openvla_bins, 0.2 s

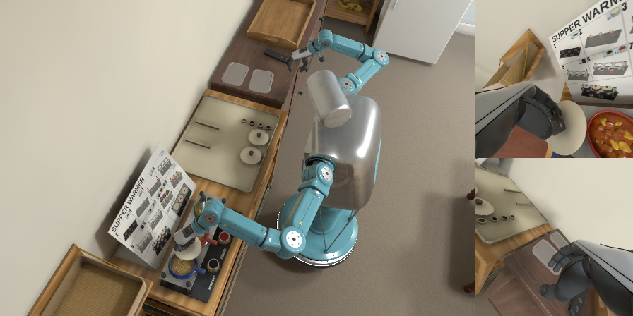R 301 -452 2019, -3 56 83, -98 -16 7, 37, tips 15 21 124, 24 73 125, 7 73 125. L -186 314 1452, -2 56 83, 90 -36 26, 12, tips 15 -31 124, 21 -57 125, 4 -59 125. Base. Camera 1579, 3 -56 -82

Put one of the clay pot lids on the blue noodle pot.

128 128 128 128 128 128 99 128 128 128 128 128 128 128 128 128 117 153 126 127 130 129 0 128 128 128 128 128 128 128 128 128 128 128 128
